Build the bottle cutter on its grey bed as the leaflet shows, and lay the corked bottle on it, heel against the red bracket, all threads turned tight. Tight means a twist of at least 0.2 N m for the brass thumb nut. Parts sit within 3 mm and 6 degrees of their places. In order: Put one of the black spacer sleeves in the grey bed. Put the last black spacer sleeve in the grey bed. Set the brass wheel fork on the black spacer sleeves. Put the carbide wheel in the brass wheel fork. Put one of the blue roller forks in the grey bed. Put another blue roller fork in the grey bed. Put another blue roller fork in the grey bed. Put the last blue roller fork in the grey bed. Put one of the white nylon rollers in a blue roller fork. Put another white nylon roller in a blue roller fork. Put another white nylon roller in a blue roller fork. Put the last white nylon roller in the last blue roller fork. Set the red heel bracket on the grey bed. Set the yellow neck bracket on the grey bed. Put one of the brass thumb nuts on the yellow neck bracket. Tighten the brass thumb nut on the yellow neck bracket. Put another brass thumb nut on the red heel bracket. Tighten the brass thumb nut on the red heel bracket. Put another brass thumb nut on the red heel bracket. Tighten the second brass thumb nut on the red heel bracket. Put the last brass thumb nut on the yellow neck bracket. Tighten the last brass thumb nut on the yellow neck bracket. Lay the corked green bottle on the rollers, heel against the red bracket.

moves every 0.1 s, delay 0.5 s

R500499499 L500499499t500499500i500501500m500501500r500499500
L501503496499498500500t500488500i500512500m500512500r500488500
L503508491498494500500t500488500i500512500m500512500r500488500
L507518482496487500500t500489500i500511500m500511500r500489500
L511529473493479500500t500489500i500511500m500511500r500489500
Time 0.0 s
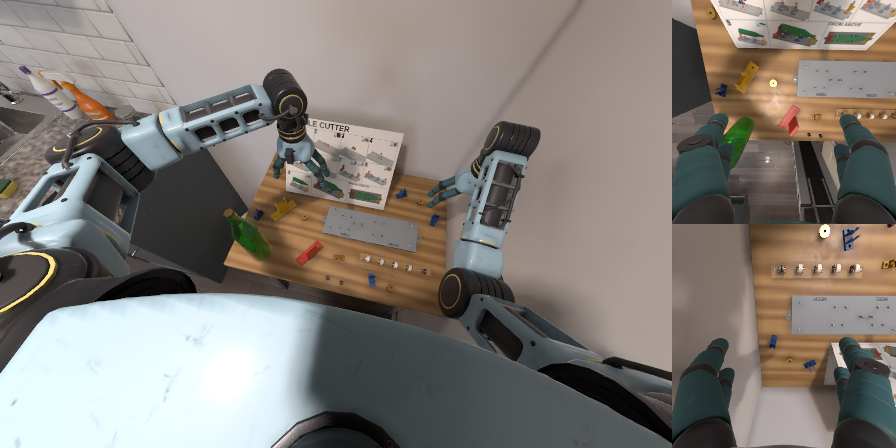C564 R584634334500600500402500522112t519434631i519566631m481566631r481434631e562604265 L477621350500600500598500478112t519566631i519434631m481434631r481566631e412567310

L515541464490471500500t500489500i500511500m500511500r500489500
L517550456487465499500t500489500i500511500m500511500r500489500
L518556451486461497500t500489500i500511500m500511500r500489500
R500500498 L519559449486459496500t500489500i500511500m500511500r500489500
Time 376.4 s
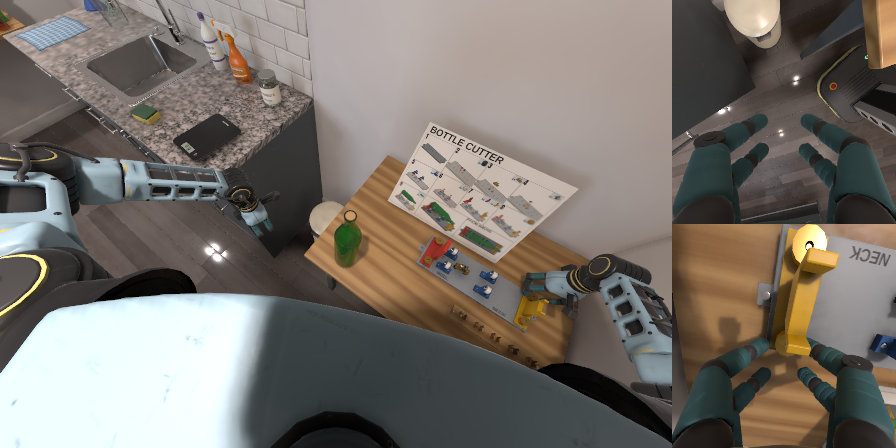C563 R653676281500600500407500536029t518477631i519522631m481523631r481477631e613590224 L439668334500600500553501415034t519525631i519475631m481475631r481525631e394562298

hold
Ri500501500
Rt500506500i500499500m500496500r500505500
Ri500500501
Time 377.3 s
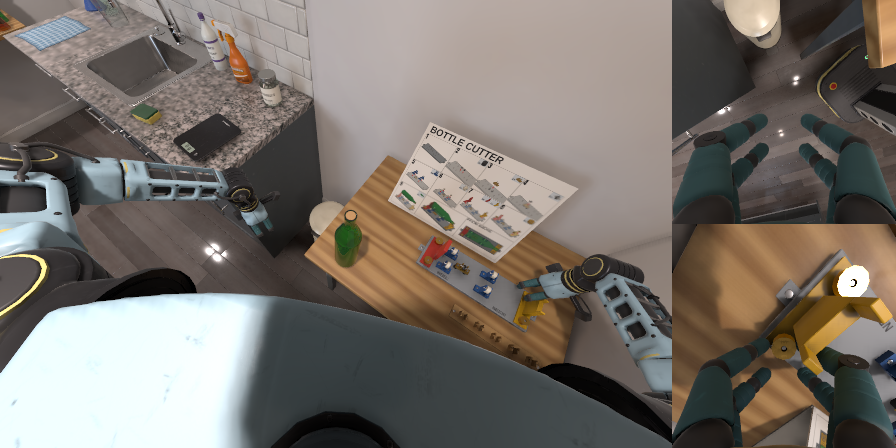C563 R650676281500600500401500487025t518478631i519520631m481522631r481478631e614588222 L439668334500600500553500415034t519525631i519475631m481475631r481525631e394562298

Rm500496500r500505500
Rt500499500m500496500r500505500
Rm500496500r500505500
Rm500496500r500505500
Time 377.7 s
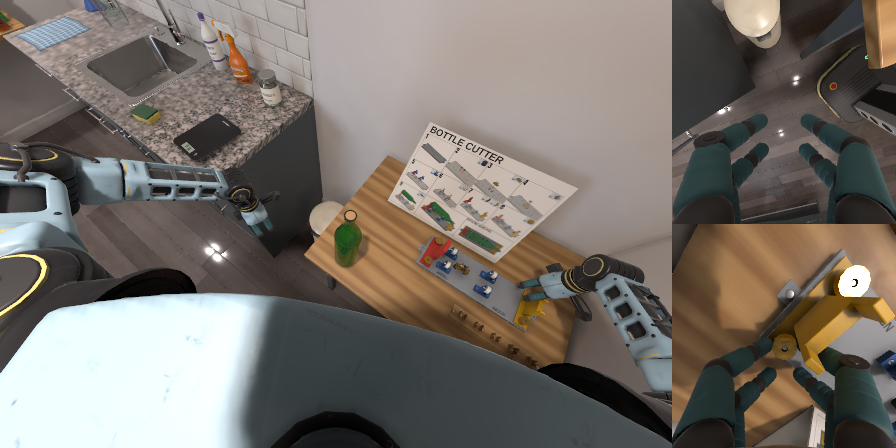C563 R650676281500600500401500488024t518481631i519521631m481517631r481484631e614588222 L439668334500600500553501415034t519525631i519475631m481475631r481525631e394562298

Rm500496500r500504500
Rm500496500r500503500
Rm500496500
Rm500495500
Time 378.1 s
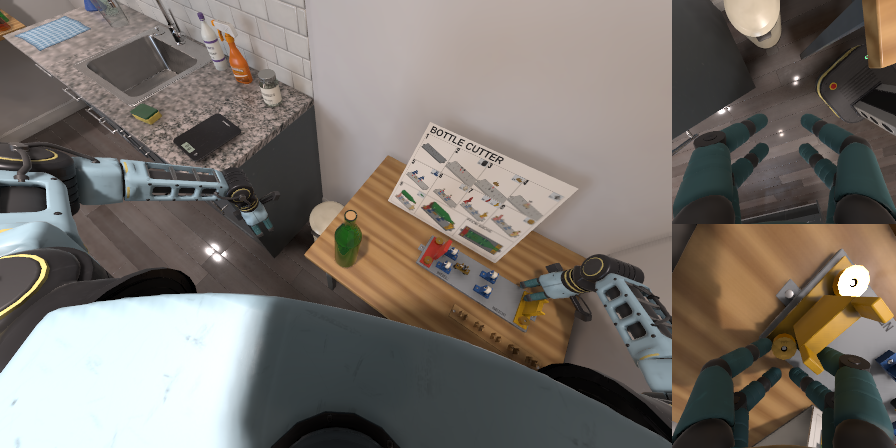C563 R650676281500600500401500488025t518480631i519521631m481513631r481490631e614588222 L439668334500600500553500415034t519525631i519475631m481475631r481525631e394562298

Rt500508497i500487496m500488494r500514493
Rt500504500i500496500m500496499r500502499
Rt500500501i500499500r500504498
Rt500509497i500485494m500483491r500517491
Rt500518492i500472486m500471481r500529481
R500499499500503500500t500522489i500467481m500466475r500534475
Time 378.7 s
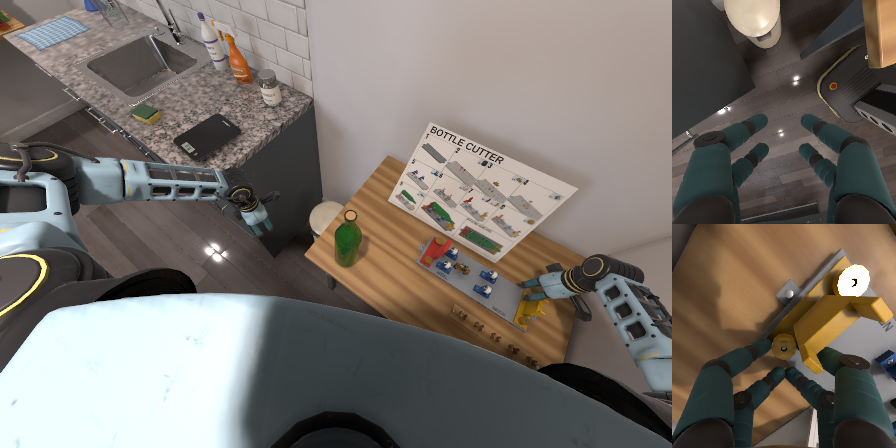C563 R650676281500600500401500488025t518480631i519521631m481507632r481494632e614588222 L439668334500600500553500415034t519525631i519475631m481475631r481525631e394562298

R502499500500515500500i500468482
R504499500500529500500i500467482m500466476
R506498500500540500500t500520491
R507498499500545500500
R507499498500547500500
R507499498500546499500
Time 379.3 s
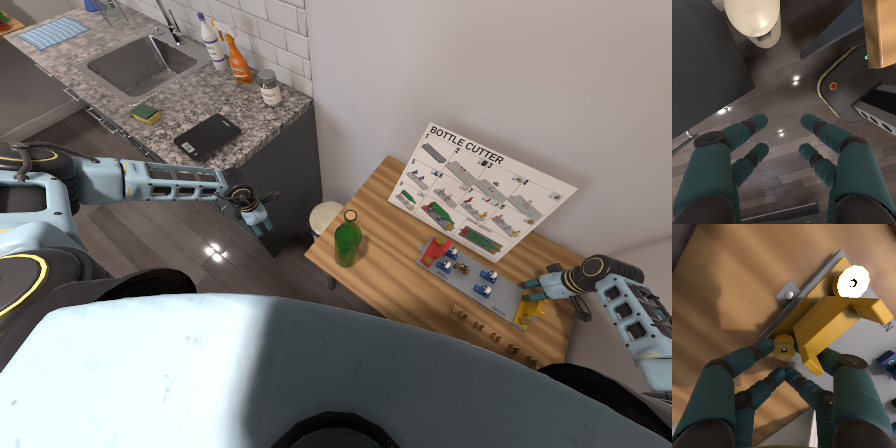C563 R650676281500600500401500490018t519483629i519517630m481506631r481496631e614588222 L439667334500600500553501415034t519525631i519475631m481475631r481525631e394562298

R506499499500534499500
hold
hold
hold
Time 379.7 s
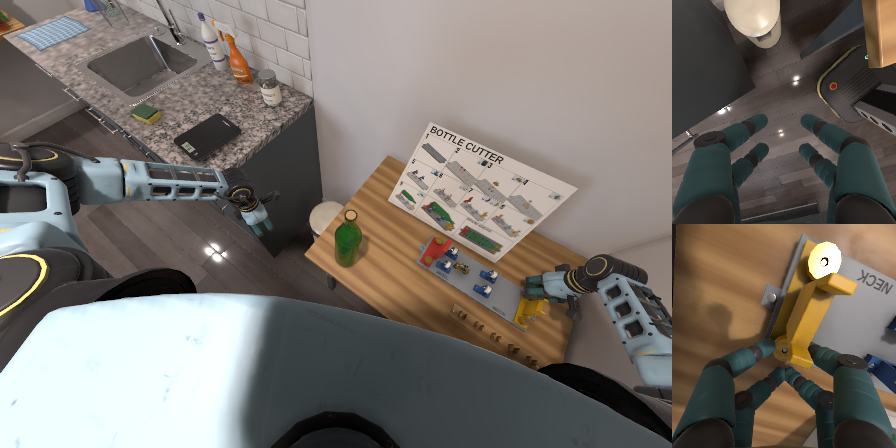C563 R652676281500600500405500531017t518484629i519518630m481505631r481496631e613589224 L439668334500600501553501415034t519525631i519475631m481475631r481525631e394562298

hold
hold
Rt500509497i500482493m500481490r500519490
Rt500499500i500501500m500499500r500499500
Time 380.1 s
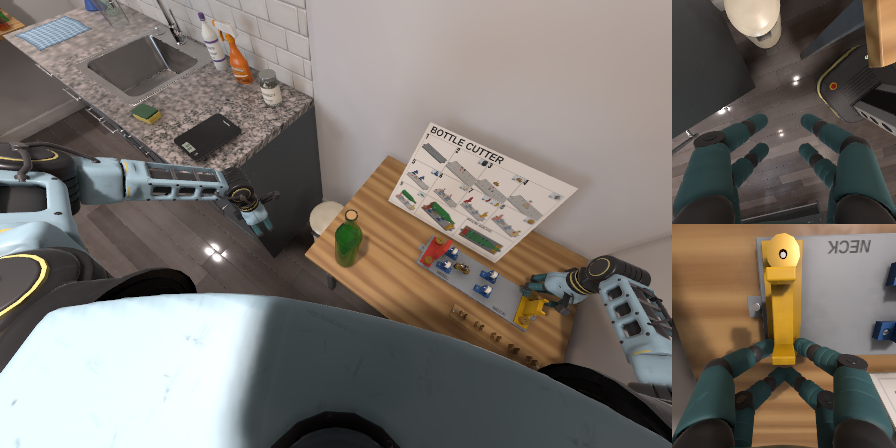C563 R654676280500600499421500562017t518484629i519518630m481505631r481496631e613590224 L439668335500600501553500415034t519525631i519475631m481475631r481525631e395562298

Rt499497500i500503500m500502500r500498500
R503499502t499496500i500504500m500504500r500496500
Rt499490501i500508500m500514500r500487500
Rt500489501i500509500m500517500r500482500
Rt500494501i500505500
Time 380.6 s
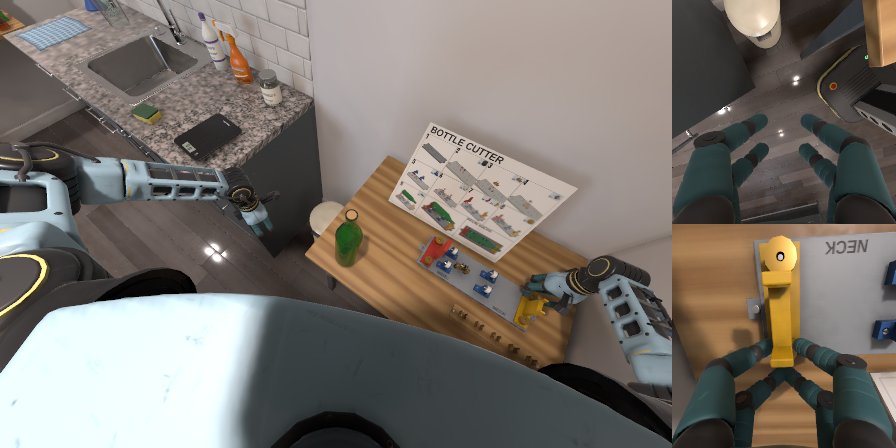C563 R654676280500600499422500563016t519485629i519517630m481506631r481496631e613591224 L439668335500600501553500415034t519525631i519475631m481475631r481525631e395562299

Rt500501500i500499500
R499497499t500503500i500496500
R499495499i500497500
R497490501t500501501
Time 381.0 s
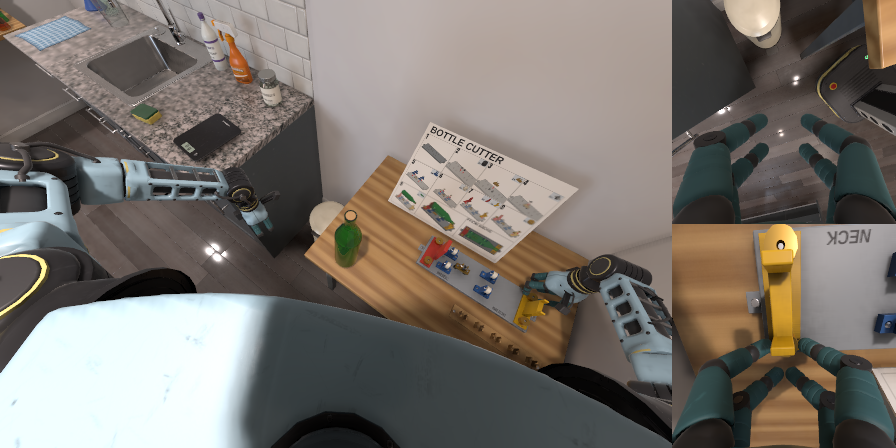C563 R654676281500600499422500563028t518479630i519523631m481511632r481490632e612590224 L439668334500600500553500415034t519525631i519475631m481475631r481525631e394562298

R493484505
R486478512
R478474521
R469472530
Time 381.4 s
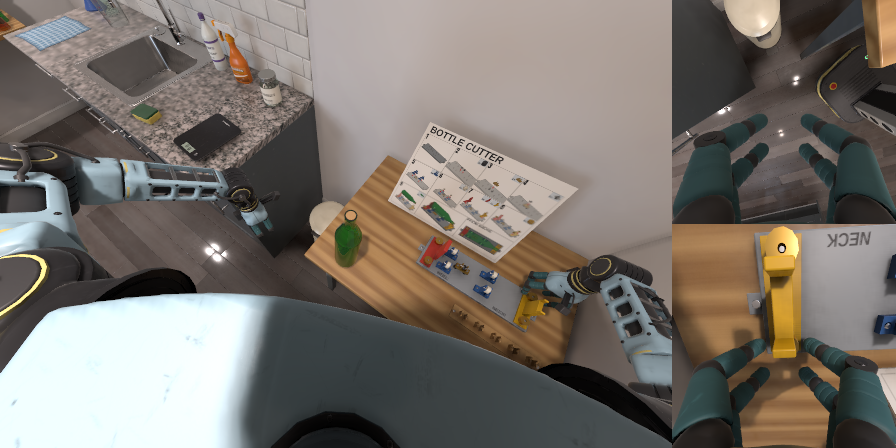C563 R654676281500600500422501563036t518475630i519527631m481525632r481475632e612590224 L439668334500600501553501415034t519525631i519475631m481475631r481525631e394562298

R460472539
R454471544
R452471547
R454473545
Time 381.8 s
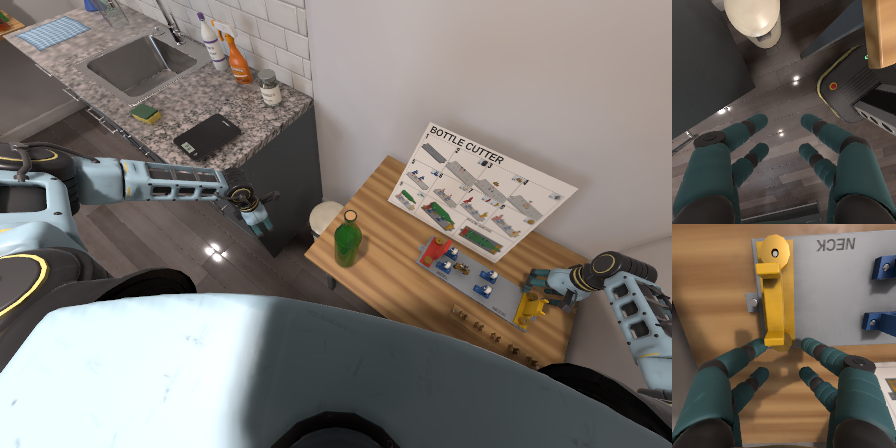C563 R652672282500600500422501563034t518475631i519525631m481525632r481475632e613589222 L439668334500600500553500415034t519525631i519475631m481475631r481525631e394562298

R457475541
R465479534
R474484525
R483490516
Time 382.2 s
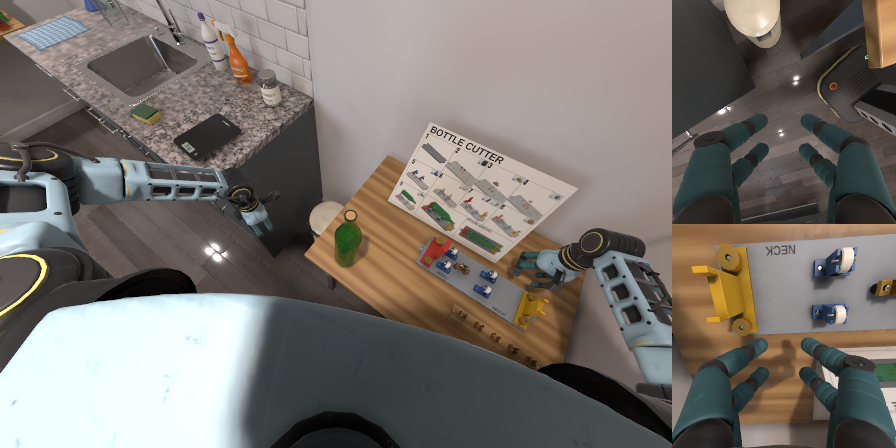C563 R641663294501600499422501563034t518475631i519525631m481525631r481475632e613589225 L439668334500600500553501415034t519525631i519475631m481475631r481525631e394562298

hold
R496498502
hold
hold
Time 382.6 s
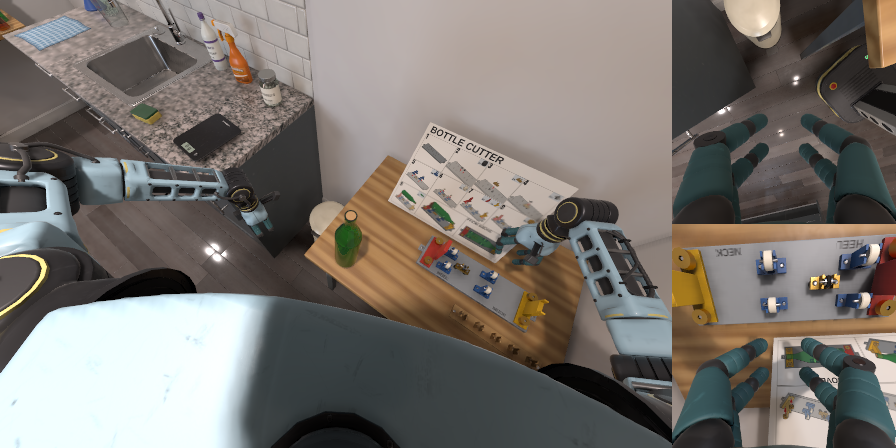C563 R627655307501600499422501563034t518475631i519525631m481525631r481475632e611592233 L439668334500600500553500415034t519525631i519475631m481475631r481525631e394562298

hold
B496501500
B486504500
B476507499
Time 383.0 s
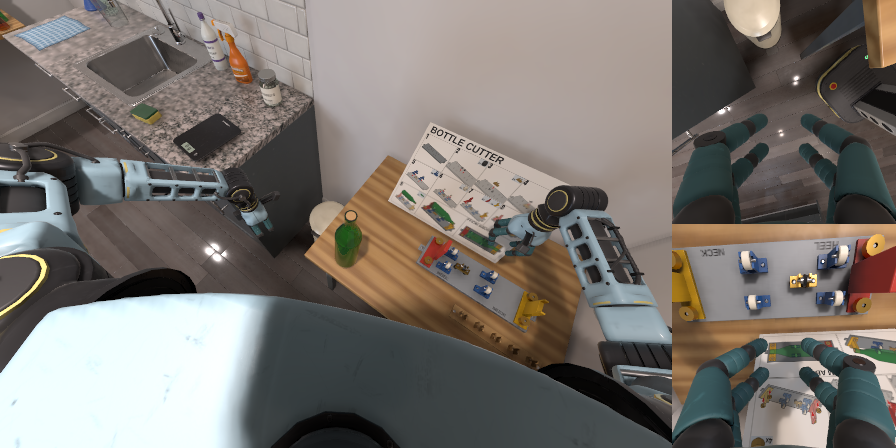C563 R623652312500600499422501563034t518475631i519525631m481525631r481475632e610592236 L439668334500600500553500415034t519525631i519475631m481475631r481525631e394562297

B474508499
B484505500
hold
hold
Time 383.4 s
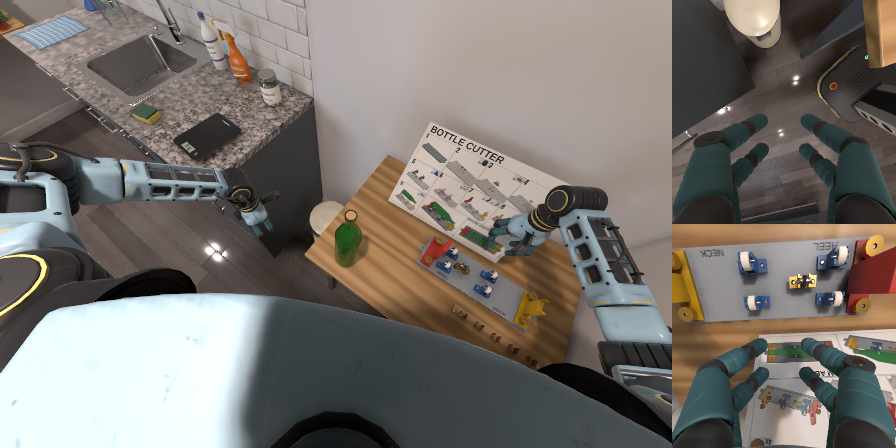C564 R622653311500600499422501563034t518475631i519525631m481525631r481475632e610592236 L439668334500600500553500415034t519525631i519475631m481475631r481525631e394562297

hold
hold
hold
hold
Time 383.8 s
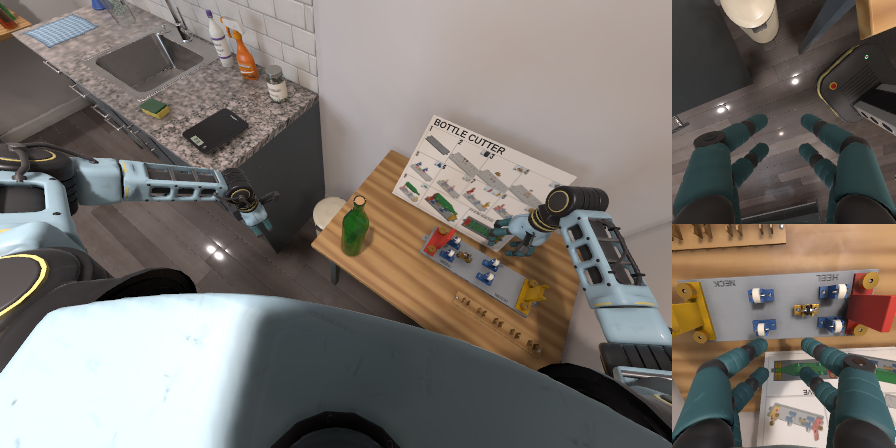C563 R623651313501600500422500563034t518475631i519525631m481525631r481475632e612592240 L440667336500600501553501415034t519525631i519475631m481475631r481525631e396562301

hold
hold
R501501502
hold
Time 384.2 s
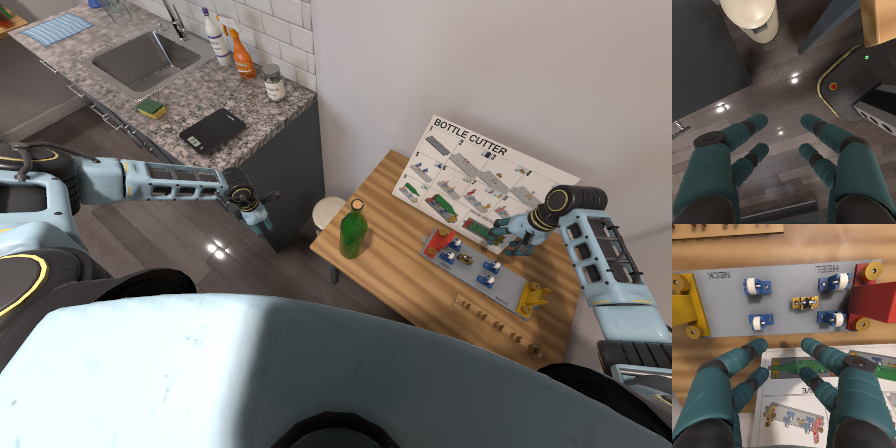C564 R622653311500600499422501563034t518475631i519525631m481525631r481475632e609592235 L439668333500600500553500415034t519525631i519475631m481475631r481525631e393562296

hold
hold
hold
R493498499498502502500t500491500i500509501m500509500r500491500
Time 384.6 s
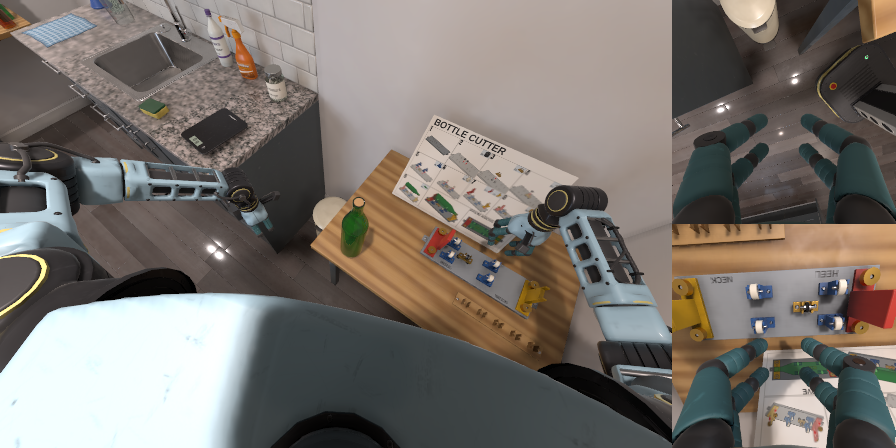C563 R623652312500600499422501563034t518475631i519525631m481525631r481475632e610592237 L439668334500600500553500415034t519525631i519475631m481475631r481525631e394562298

R485497500495506506500t500479500i500520501m500521500r500479500
R471495501490511511500t500469500i500531500m500531500r500469500
R457493501486516517500t500473500i500530500m500530500r500470500
R443491501481521523500t500483500i500522499m500521499r500479499
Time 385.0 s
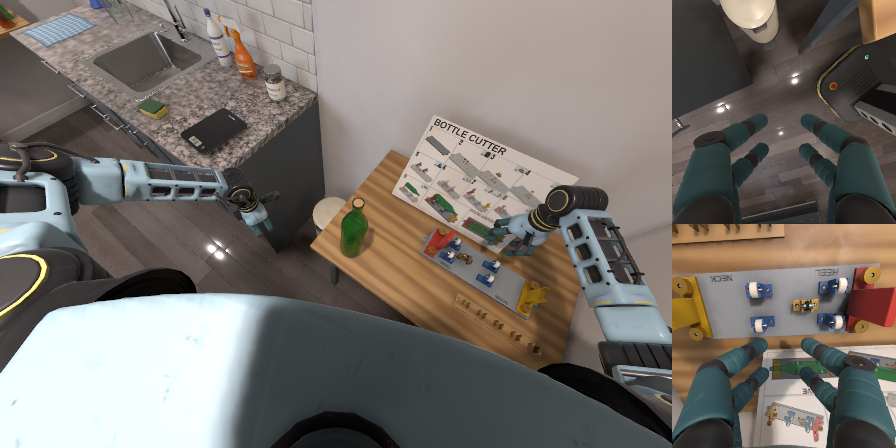C563 R623652312500600500422500563034t518475631i519525631m481525631r481475632e610592236 L439667334500600501553501415034t519525631i519475631m481475631r481525631e394562298

R433490501479525527500t500490499e482506532
R427491501478527531500e487501526
R425493500479528533500e494498517
R425495499482528536500e492504506
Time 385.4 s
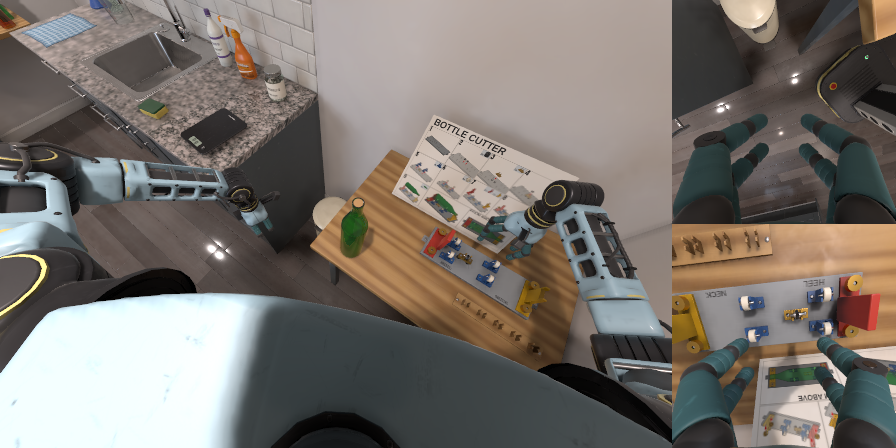C563 R617651312492599493427499569082t518450632i519548632m481548632r481452633e609593239 L439668334500600500553500415034t519525631i519475631m481475631r481525631e394562298

R424498499485529538500e485515496
R424502499489529539500
R424506498492529540500
R424510498496529541500
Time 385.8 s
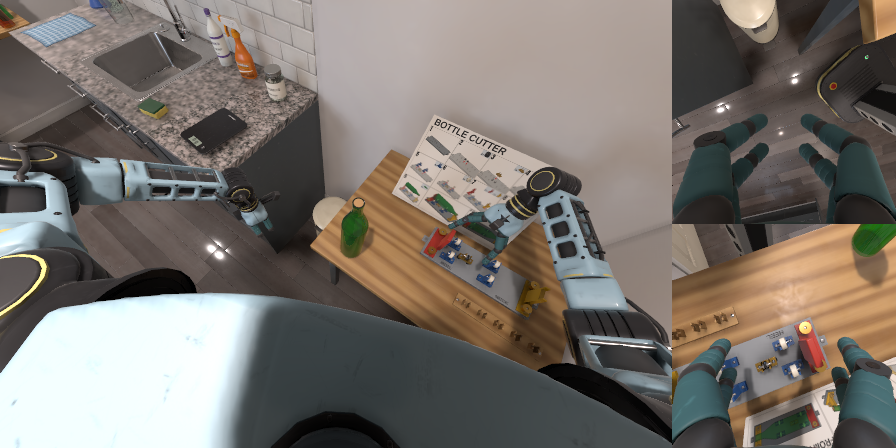C563 R595649312460589479449498586112t518436631i519564631m481563632r481437632e604595248 L439668334500600500553500415034t519525631i519475631m481475631r481525631e394562297

R425514498499529540500
R428516499501528538500
R433516499502526534500
R443514500502521527500
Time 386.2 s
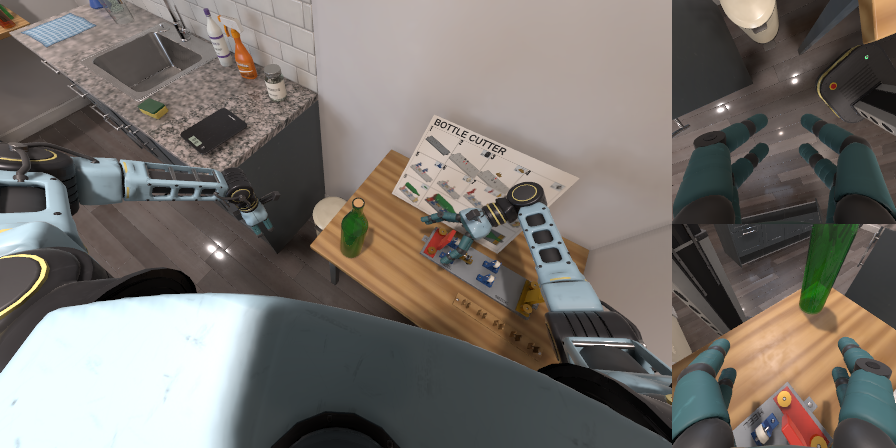C563 R569648313423562485479498598112t518436631i519564631m481564631r481436631e599599248 L439668334500600500553500415034t519525631i519475631m481475631r481525631e394562297

R454511501502516519500
R468507502501510511500
R480503502
R490501501
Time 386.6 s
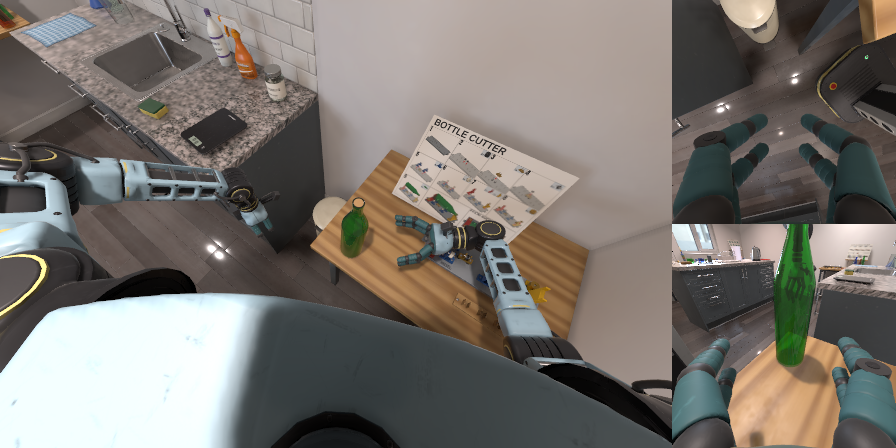C563 R545651314403522511511498599112t518436631i519564631m481564631r481436631e586609239 L439667334500600500553500415034t519525631i519475631m481475631r481525631e394562298

hold
hold
hold
hold
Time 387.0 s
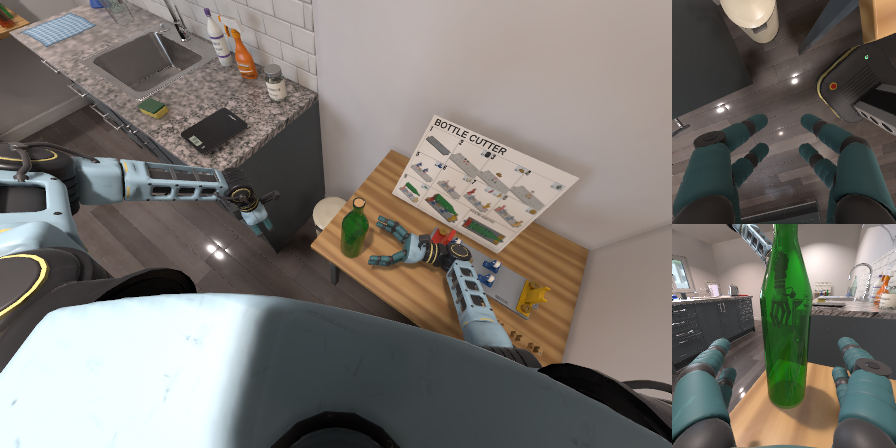C563 R531654315404501527527500596112t518436631i519564631m481564631r481436631e573614235 L439668334500600500553500415034t519525631i519475631m481475631r481525631e394562298

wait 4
R501500498
hold
hold
R497499500
R492499503501500501500
R483499506
R476499509
R470499510
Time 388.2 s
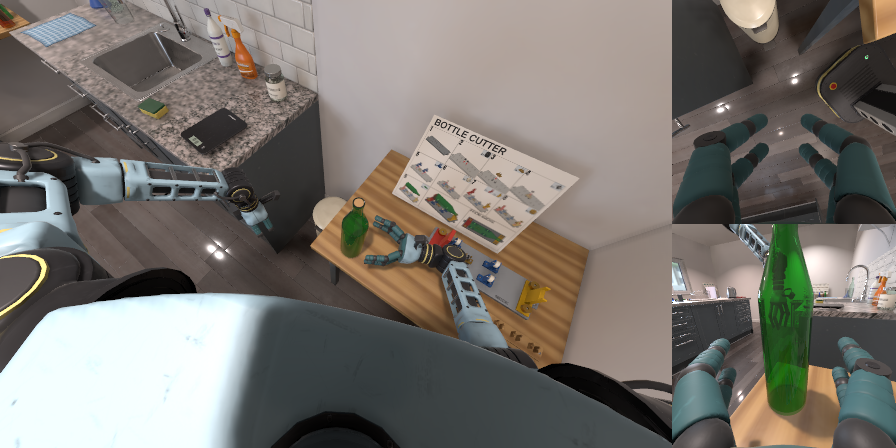C563 R529654315404501528528500596112t518436631i519564631m481564631r481436631e571615234 L439668334500600500553500415034t519525631i519475631m481475631r481525631e394562298

R467498510
R470499508
R476499506
R486499503
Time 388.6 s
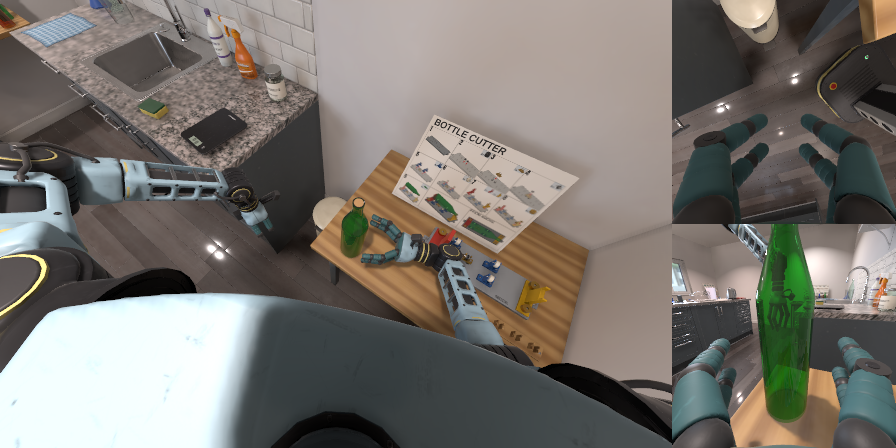C563 R526654316404500528528500596112t518436631i519564631m481564631r481436631e570615236 L439668334500600500553500415034t519525631i519475631m481475631r481525631e394562298

hold
hold
hold
hold
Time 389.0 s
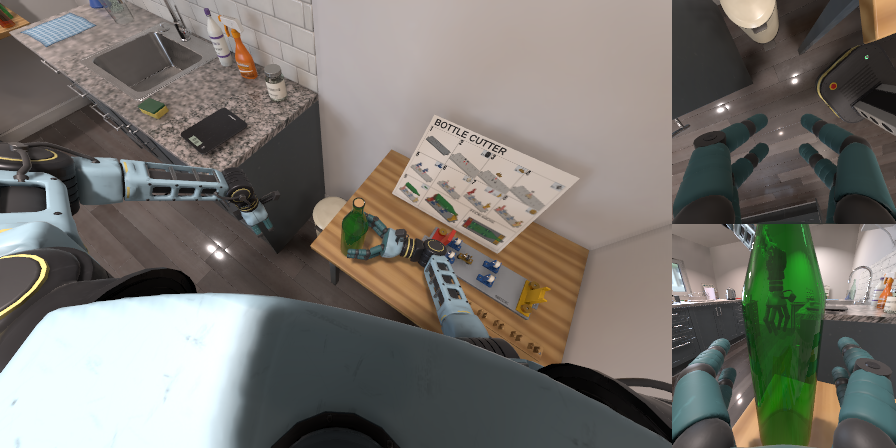C563 R516654320404500528528500596112t518436631i519564631m481564631r481436631e565615238 L439668334500600500553500415034t519525631i519475631m481475631r481525631e394562298

Rt501512500i500489500m500489500r500511500
hold
Rt500511499i500489499m500490499r500510499
Rt500511499i500490499m500490499r500510499
Rt500512500i500489500m500489500r500511500
Rt500513500i500488500m500488500r500512500
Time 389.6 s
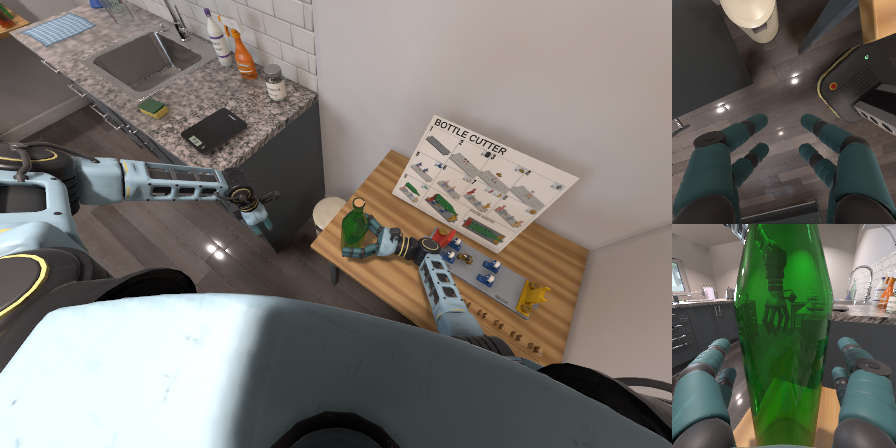C563 R513654321404500528528500596112t518436631i519564631m481564631r481436631e563615239 L439668334500600500553500415034t519525631i519475631m481475631r481525631e394562298

Rt500512500i500488500m500488500r500512500
Rt500501500i500499500m500500499r500506500
Rt500510499i500486499m500485499r500512499
Rt500520498i500470496m500469496r500527496
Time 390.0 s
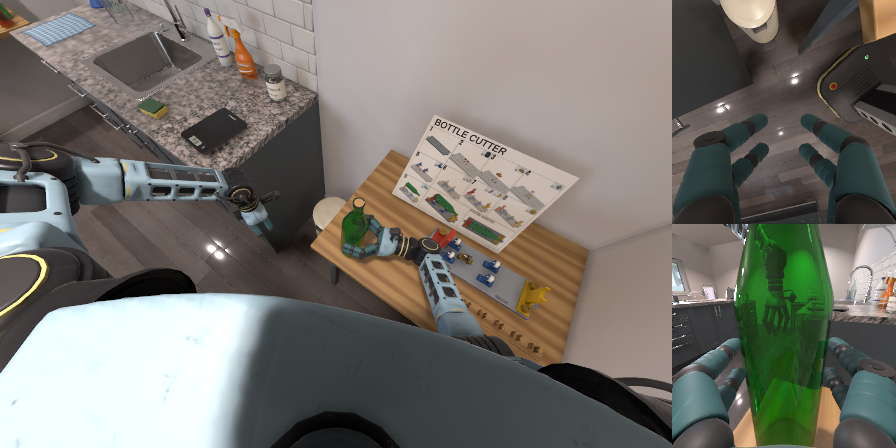C563 R513654321404500528528500596084t519451631i519551631m481551631r481449631e563615239 L439668334500600500553500415034t519525631i519475631m481475631r481525631e394562298

Rt500528494i500459490m500458490r500538490
hold
R501498499
R501495499t500526495r500537491
R502489498500499500500m500460490
R502481496500498499500
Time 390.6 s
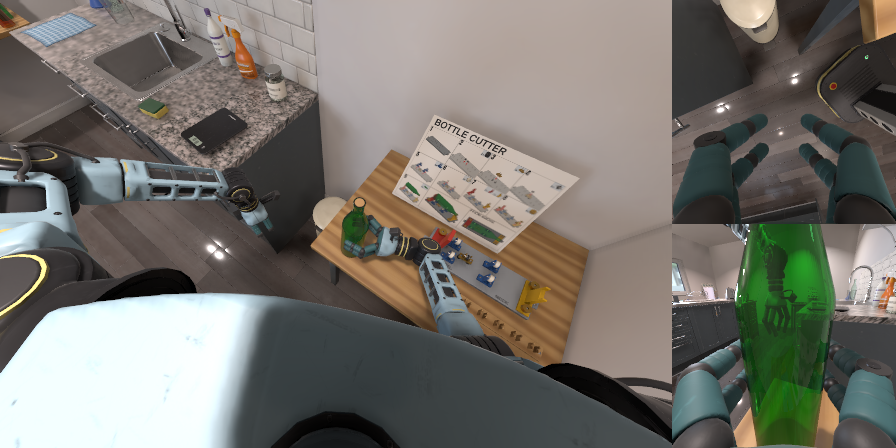C563 R513654321404500528528500596066t519460631i519542631m481542631r481460631e563615239 L439668334500600500553500415034t519525631i519475631m481475631r481525631e394562298

R504475492500495497500
R506470488500491495500
R509468483500486493500
R512469478500481490500
R514471475500478488500
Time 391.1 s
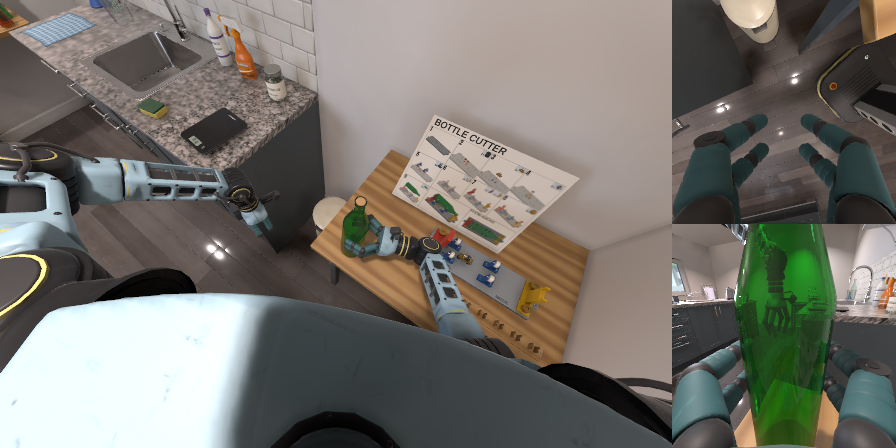C564 R513652320404500528528500596065t519461630i519542631m481542631r481460631e563615238 L439668334500600500553500415034t519525631i519475631m481475631r481525631e394562297

R516472474500476487500
R518474474501476487500
R522477476502476487500
R526483479503476488500
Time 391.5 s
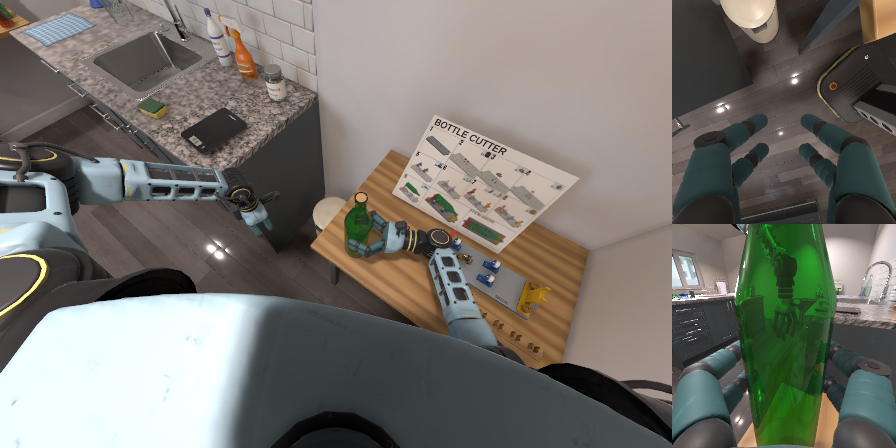C563 R515644317402507518518499598065t519461630i519542631m481542631r481460631e567615234 L439668334500600500553500415034t519525631i519475631m481475631r481525631e394562298

R531488483505475488500
R535493486506475488500e529482527
R538495488508475488500e534477528
R540497489508475488500e537472527
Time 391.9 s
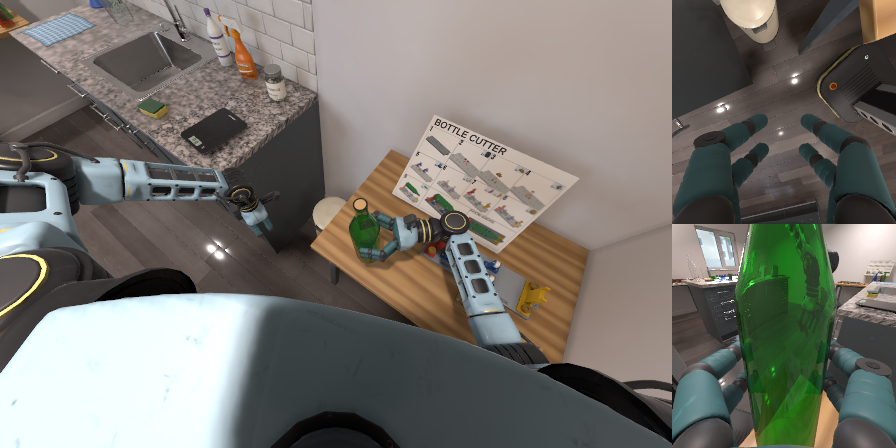C563 R519635308403521493492498600065t519461630i519542631m481542631r481460631e576613235 L439668334500600500553500415034t519525631i519475631m481475631r481525631e394562297

R541497489508475489500e536469526
R541498489508476488500e533467524
R541498490509476488500e531467522
R541498490509476488500e528466520
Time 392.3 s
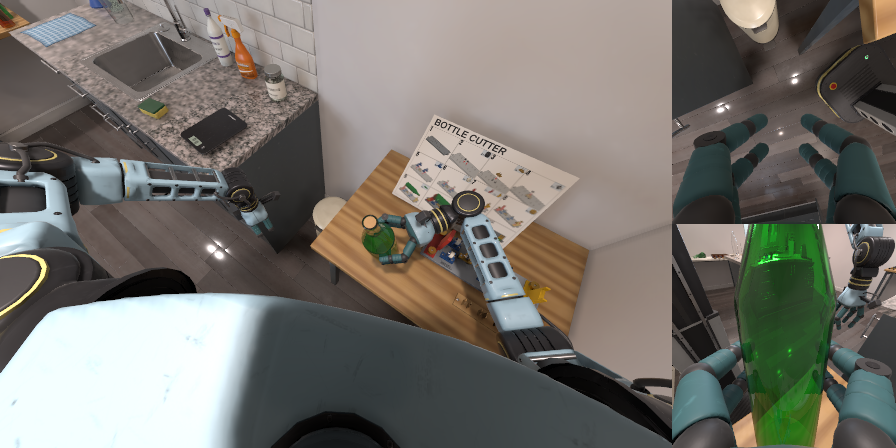C563 R529632302412535469465496594065t519461630i519542631m481542631r481460631e585609242 L439668334500600500553500415034t519525631i519475631m481475631r481525631e394562297

R541498490509476489500e525467518
R541497490509476489500e523466515
R541498490509476490500e522467512
R541497491510476491500e521467509
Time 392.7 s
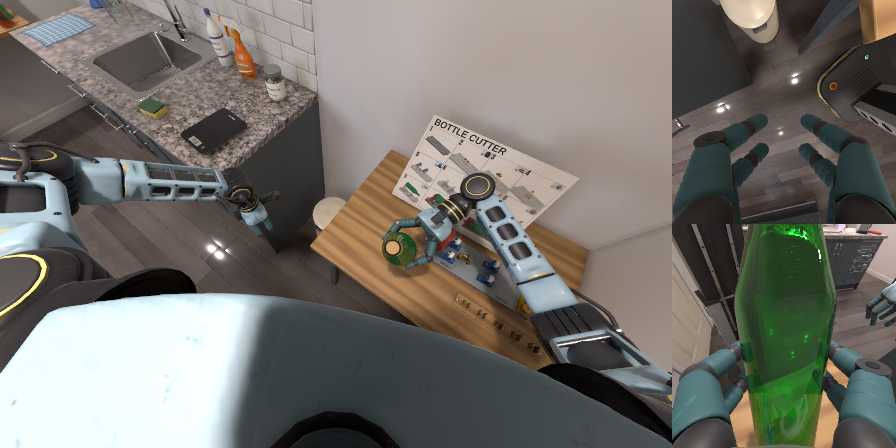C564 R542632298429550451441494580065t519461630i519542631m481542631r481460631e596600249 L439668334500600500553500415034t519525631i519475631m481475631r481525631e394562297

R541498492511477493500e520468505
R535497494510481495500e516473503
R522498496506488497500e510482501
R511498498
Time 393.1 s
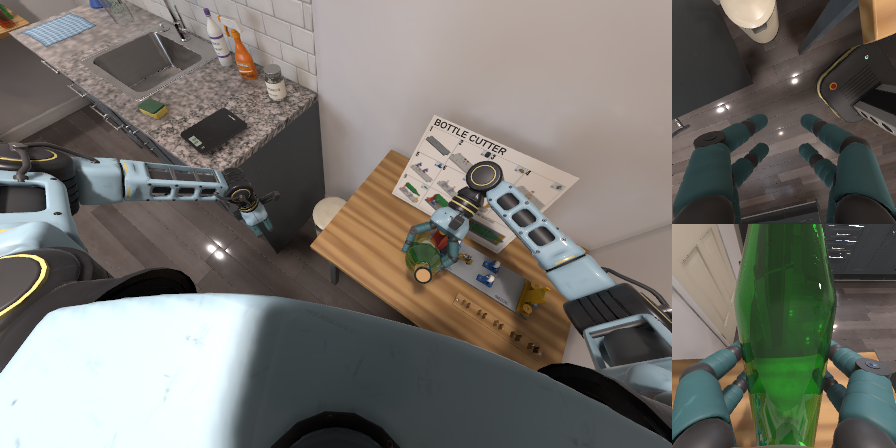C564 R555633294450563440421496561065t519461630i519542631m481542631r481460631e605590254 L439668334500600500553500415034t519525631i519475631m481475631r481525631e394562297

hold
hold
R500498499
R502498498501498500500
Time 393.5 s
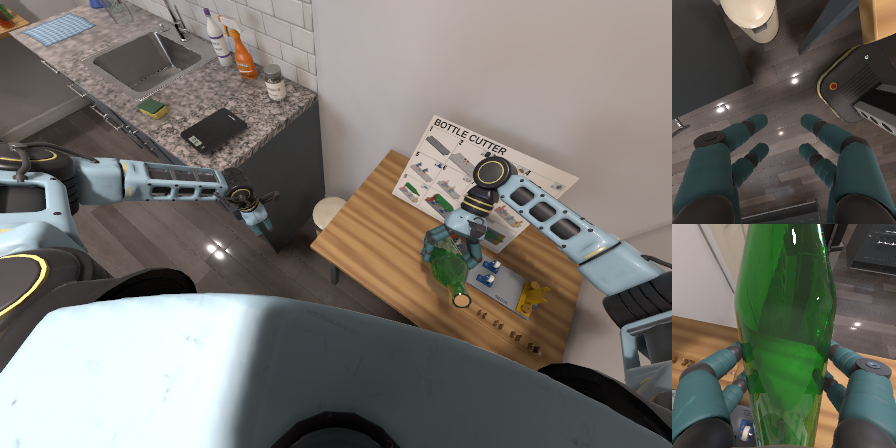C564 R568633292470573438408496540065t519461630i519542631m481542631r481460631e612580256 L439668334500600500553500415034t519525631i519475631m481475631r481525631e394562297

R512498497505492500500e506490499
R525498496510485499500e511484495
R534498495513480499500e514481490
R539498494514477499500
R540498494514476499500
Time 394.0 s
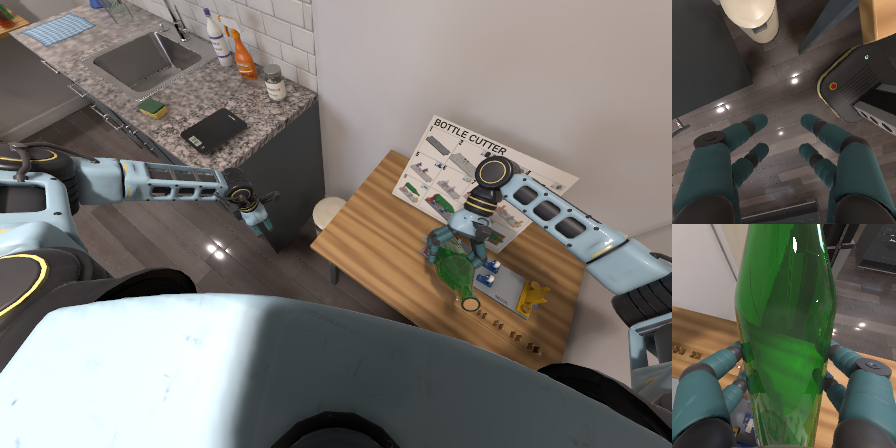C564 R569633292473574438407497537065t519461630i519542631m481542631r481460631e613578256 L439668334500600500553500415034t519525631i519475631m481475631r481525631e394562297

R540498494514475498500
R540497495515476498500
R540498495515476498500
R539499495514476499500
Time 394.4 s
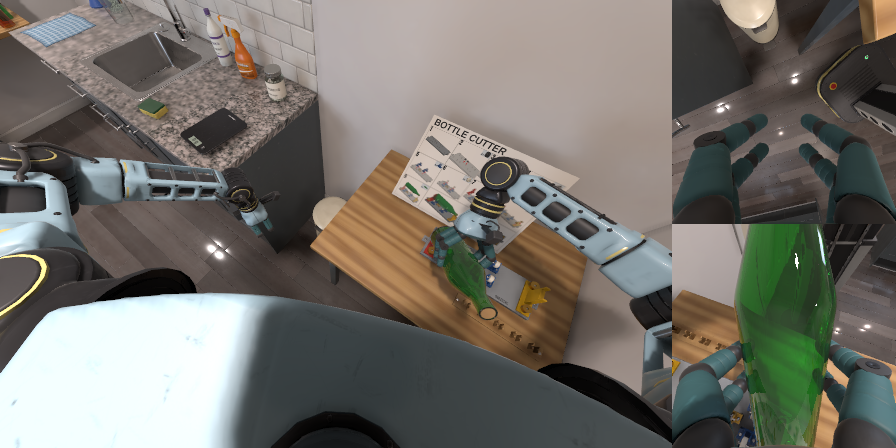C564 R576633291481579441403495524065t519461630i519542631m481542631r481460631e616574254 L439668334500600500553500415034t519525631i519475631m481475631r481525631e394562297

R538501496514476500500
R535505499513477501500
R531511503513477503500
R527517508513477504500
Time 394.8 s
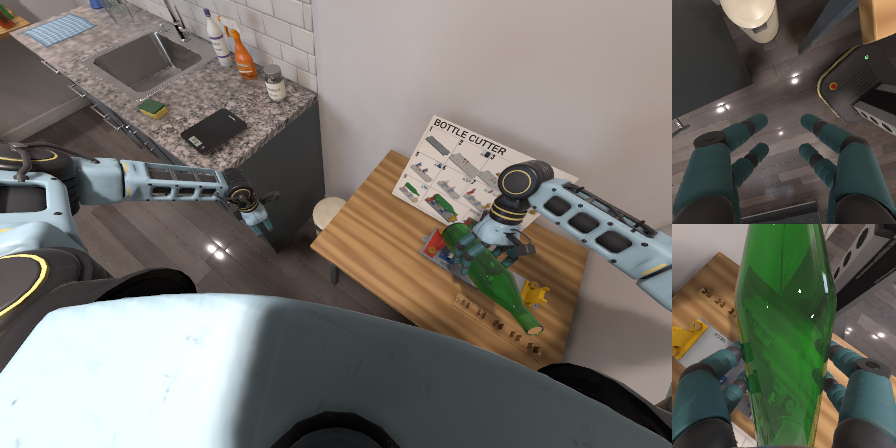C563 R589633290497588452400494496065t519461630i519542631m481542631r481460631e621569247 L439668334500600500553500415034t519525631i519475631m481475631r481525631e394562297

R523523512512476506500
R521526514512476507500
R520528515512476508500
R519529515512477508500
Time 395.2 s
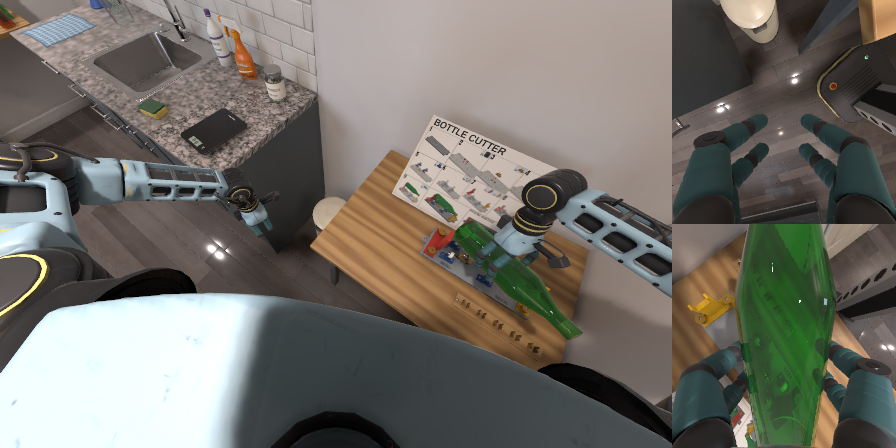C563 R602634289507594467405497469065t519461630i519542631m481542631r481460631e624564238 L439668334500600500553500415034t519525631i519475631m481475631r481525631e394562298

R517529514511479507500
R514527512510482506500
R511524510508486505500
R507518506506490503500
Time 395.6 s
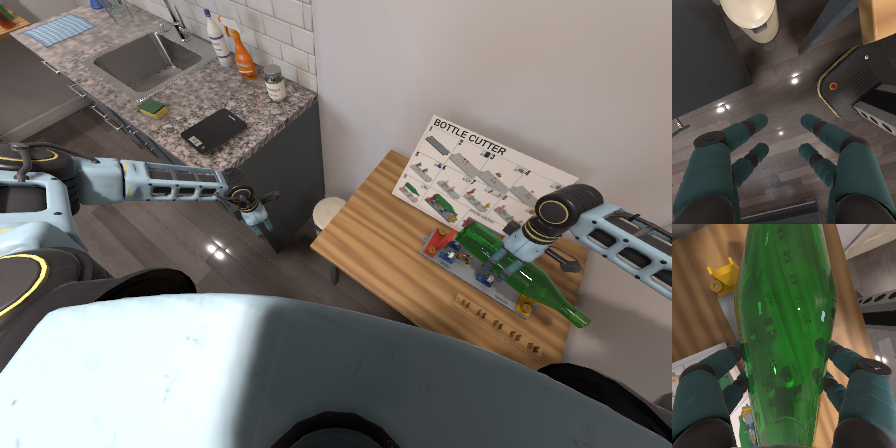C563 R610642293508598482417497444065t519461630i519542631m481542631r481460631e625562233 L439668334500600500553500415034t519525631i519475631m481475631r481525631e394562298

R504512503
R501506501
hold
hold
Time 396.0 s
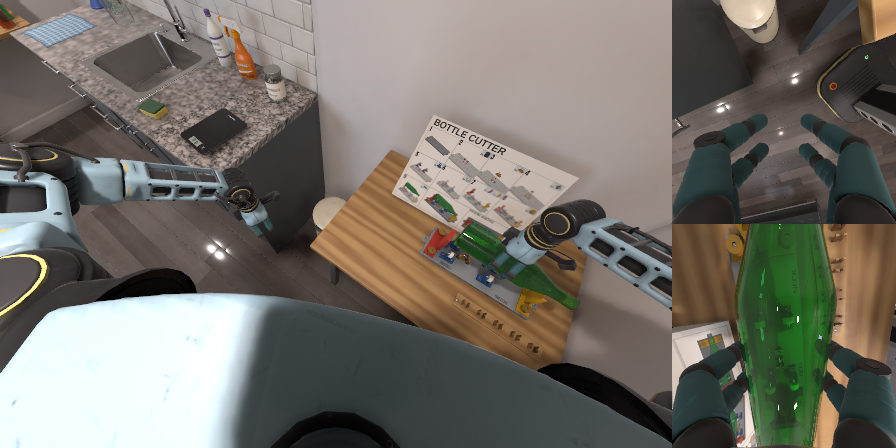C563 R616652298502600495434498425065t519461630i519542631m481542631r481460631e625564232 L439668334500600500553501415034t519525631i519475631m481475631r481525631e394562298

hold
hold
hold
hold
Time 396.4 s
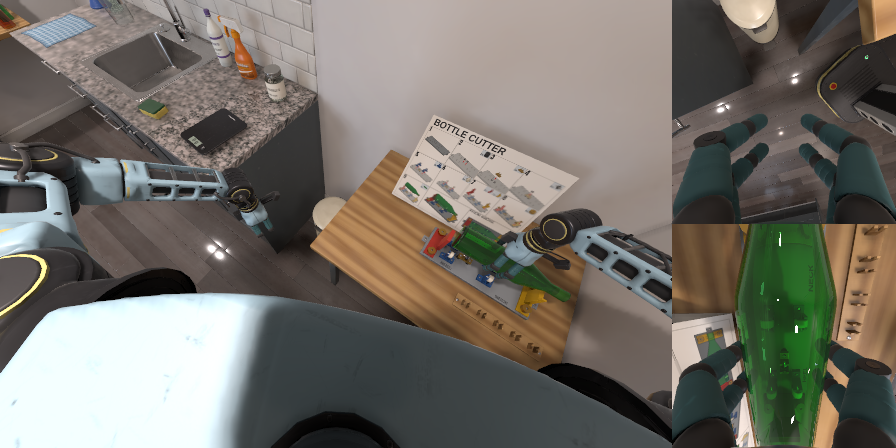C563 R618657300500600500441500420065t519461630i519542631m481542631r481460631e624565233 L439668334500600500553500415034t519525631i519475631m481475631r481525631e394562297

hold
R498497499
R497497499
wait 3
R499500500
R499504500
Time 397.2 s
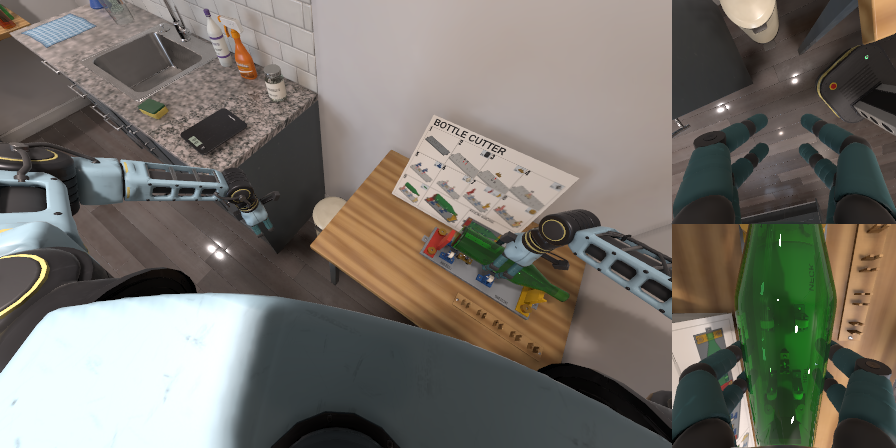C563 R618657300500600500440500420065t519461630i519542631m481542631r481460631e624566233 L439668334500600500553500415034t519525631i519475631m481475631r481525631e394562297

R498508501
R498511501499500499500
R499511501
R499510500
R498507500
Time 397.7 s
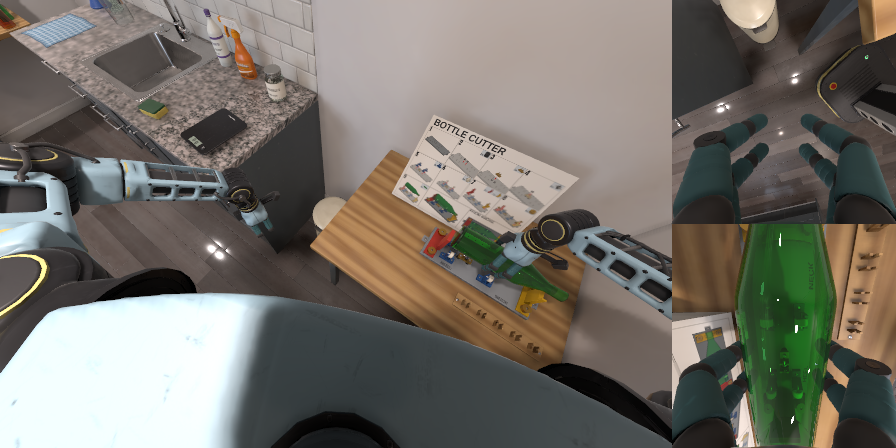C563 R618658300500600500440500420065t519461630i519542631m481542631r481460631e624566233 L439668334500600500553500415034t519525631i519475631m481475631r481525631e394562298

R496504500
R495502501
R495501502
hold
